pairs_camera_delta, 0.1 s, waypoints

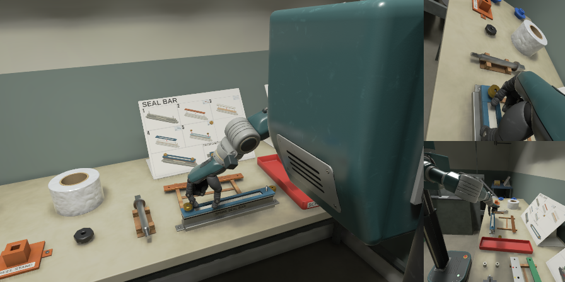R -23 171 799, 4 93 36, -99 -2 16, 23, tips 15 17 124, 16 67 124, 6 43 74, -10 40 66, -21 39 59. Camera 526, -5 -93 -37

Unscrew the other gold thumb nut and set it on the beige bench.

position x=-4 y=-1 z=+5 rotation rx=+0.0 ry=+0.0 rz=-0.1 grip=+4 thumb thumb_x=+0 thumb_y=+0 thumb_z=+0 index index_x=-1 index_y=+8 index_z=+1 middle middle_x=+0 middle_y=+0 middle_z=-1 ring ring_x=+0 ring_y=+0 ring_z=+0 little little_x=-1 little_y=+0 little_z=-1
